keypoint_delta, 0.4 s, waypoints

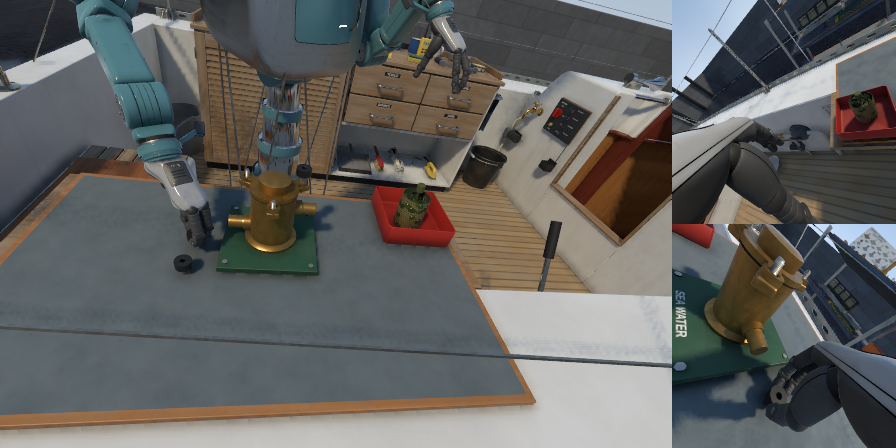R -186 422 433, -1 100 -1, 67 0 -74, 20, tips 15 30 124, 24 64 125, 6 64 125. L 297 179 854, 0 100 0, -74 0 67, 96, tips 15 12 123, 21 -106 124, 4 -106 125. Base. Camera 464, 12 63 77, 98 -19 0

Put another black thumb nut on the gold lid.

R505422504505499481497500519t501515496i499493498m500494498 L500500500 B500500500
